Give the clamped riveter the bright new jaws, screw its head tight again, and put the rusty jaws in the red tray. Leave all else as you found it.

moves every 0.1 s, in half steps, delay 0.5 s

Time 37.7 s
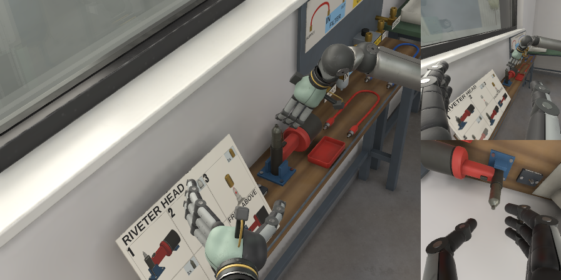C539 R536725550456584531459512410045t500468645i523531646m500531646r477531646e645699519 L496665407502507600598521497126t500576645i523426647m500426647r477426647e570660316

R501500501454590536500
R501498501454590536500
R504498502453590535500
R504500502453590535500
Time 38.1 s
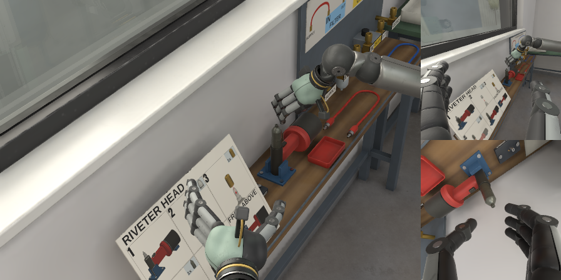C539 R536725549456584531413469462045t500468645i523531646m500531646r477531646e647700514 L496665407502507600598521497126t500576645i523426647m500426647r477426647e570660316

R503500500453590535500
R501498501454590536500
R501498501466564525500
R504500502487526509500
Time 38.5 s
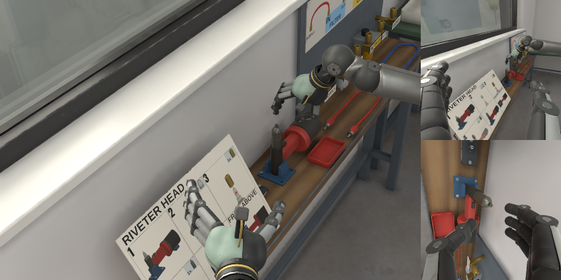C539 R536725549456584532424446537045t500468645i523531646m500531646r477531646e646701511 L496665407502507600598521497126t500576645i523426647m500426647r477426647e570660316

R504500502
hold
hold
R501498501500500500500
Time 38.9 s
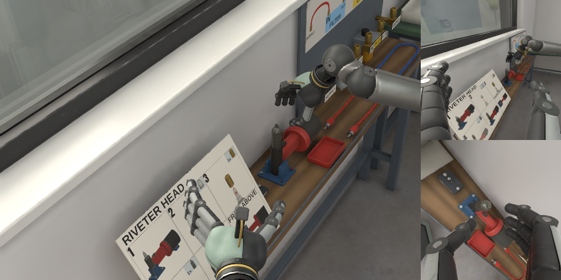C539 R536725549456584532475454586045t500468645i523531646m500531646r477531646e642702507 L496665407502507600598521497126t500576645i523426647m500426647r477426647e570660316

R501500501
R497506503496500496500
R491514508492500488500
R481526515487498482500
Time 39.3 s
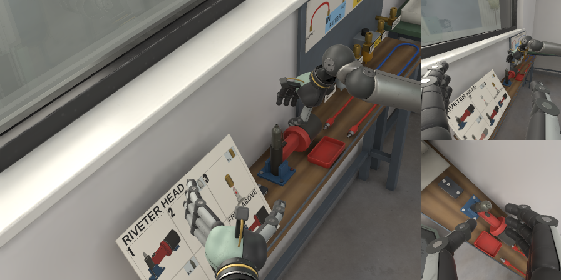C539 R536725549456584532488459590045t500468645i523531646m500531646r477531646e641702506 L496665407502507600598521497126t500576645i523426647m500426647r477426647e570660316

R474536516481498477500
R472540514480500472500
R475540514479500471500
R481546512477500472500
